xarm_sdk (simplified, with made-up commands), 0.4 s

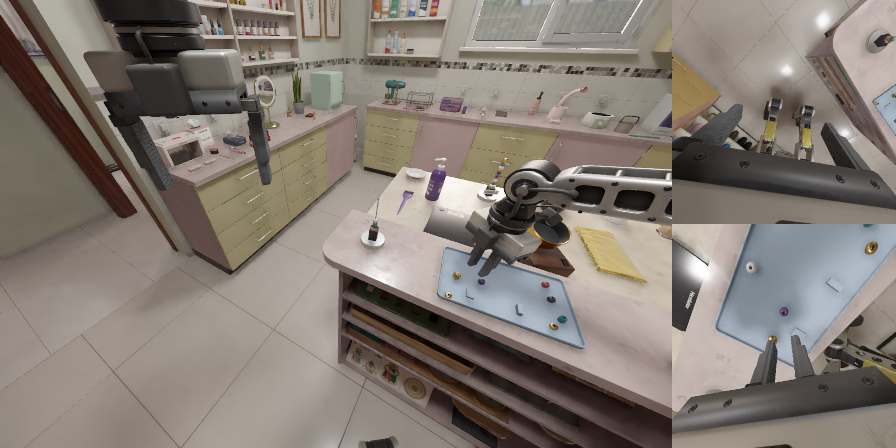R 413 -360 806, 0 0 -100, -98 -21 0, 21. L 389 110 1065, 0 0 -100, 0 -100 0, 110. Base. Camera 125 -9 1193, 77 -8 -64, -11 -99 0
right.set_servo_cartesian([412.9, -360.5, 805.6, -179.8, 0.2, -78.0])
right.set_gripper_position(161)
left.set_servo_cartesian([388.6, 110.4, 1065.4, 179.9, 0.0, 0.1])
left.set_gripper_position(850)
base.move(0.0, 0.0, 0.0)

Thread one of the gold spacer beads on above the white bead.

right.set_servo_cartesian([344.0, -426.7, 796.4, -180.3, 0.0, -70.9])
left.set_servo_cartesian([388.5, 110.4, 1065.4, 180.0, 0.0, 0.1])
base.move(-0.1, 0.0, 0.0)
